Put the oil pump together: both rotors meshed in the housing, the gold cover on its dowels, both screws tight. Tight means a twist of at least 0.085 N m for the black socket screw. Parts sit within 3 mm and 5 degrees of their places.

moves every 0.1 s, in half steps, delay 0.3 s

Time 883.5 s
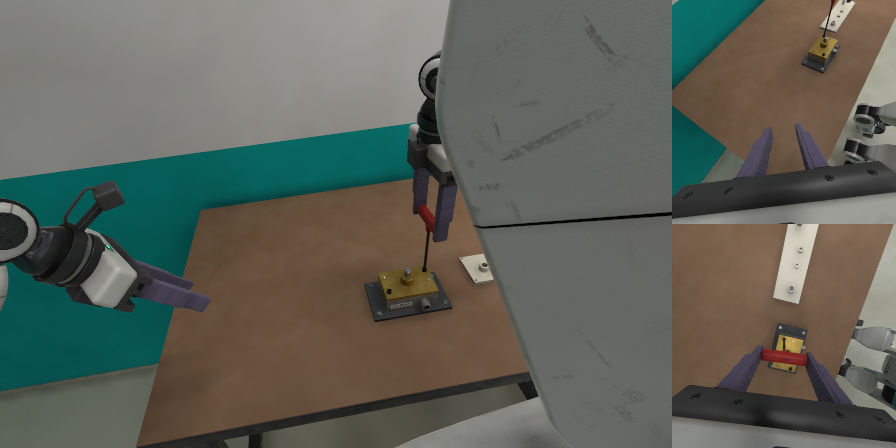C538 R536600377500600500523500403077e599538335 L436600341536585539574500432042e403586254

R502500501500384500500
R500500500500384500500
R500500500500384500500
R500500500500384500500
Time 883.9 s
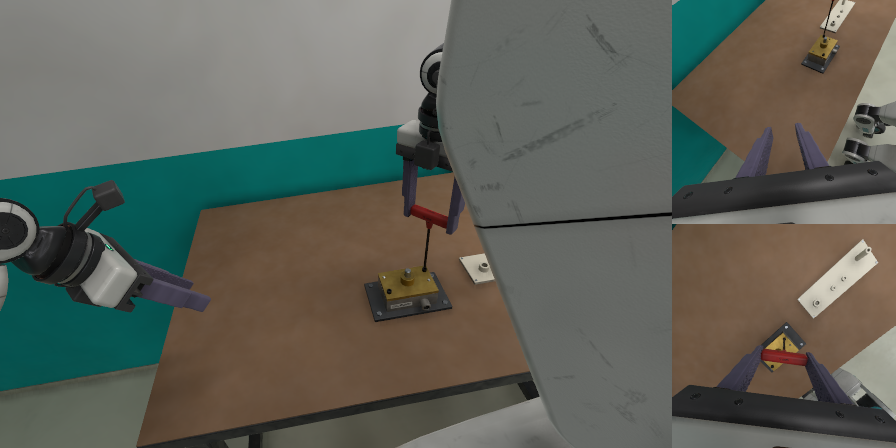C538 R536598377499600500574501433077e599540335 L437600341536585539574500432042e403586254

R501500502500384500500
R499500502500384500500e498504501
R500502500500384500500
R500500500502384501500
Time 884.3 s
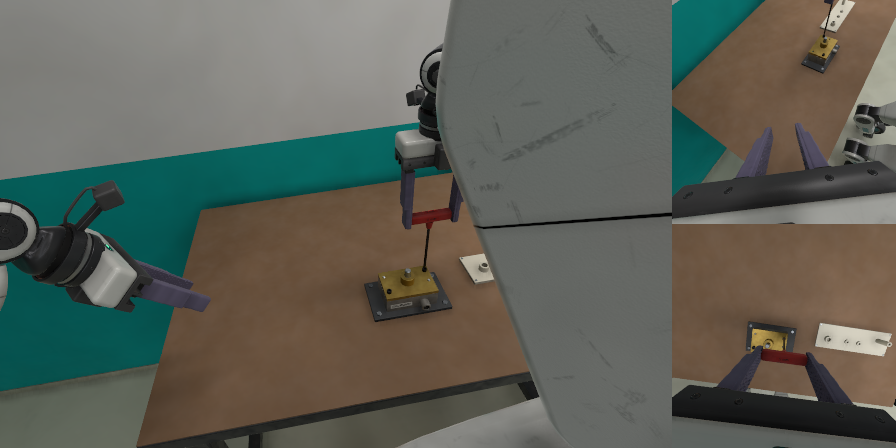C538 R537598377499600499597501525077e599543336 L436600341536585539574500432042e403586254

R500500500500384500500
R500500500500384500500
R498500499500384500500
R500500500500384500500
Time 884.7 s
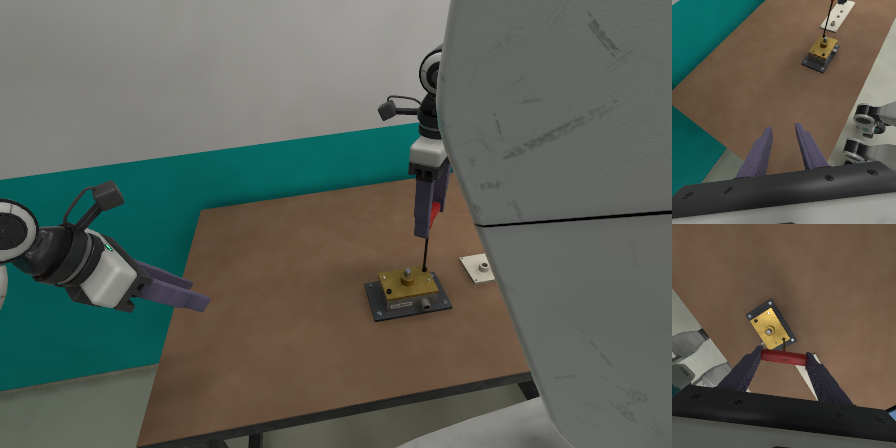C538 R537599377500600500542500591077e599544337 L436600341536585539574500432042e403586254

R498500501500384500500
R498500499500384500500
R500500500501382498500
R500500500501382498500
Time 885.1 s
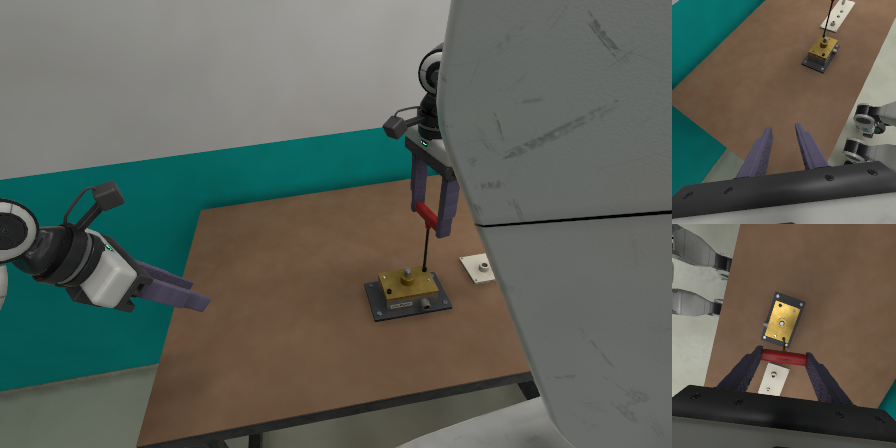C538 R536599377500600500457500590077e598547338 L436600341536585539574500432042e403586254

R498500499500384500500
R498500499500384500500e500500500
R501500498500384500500
R501498498500384500500
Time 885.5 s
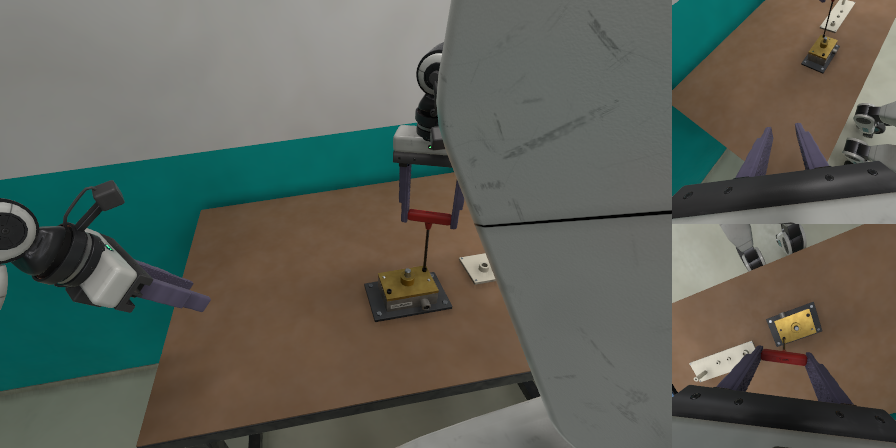C538 R536599377501600500403501524077e598548338 L436600341536585539574500432042e403586254

R502500501500392500500
R500504500500432500500
R500506500
R500508500501496498500
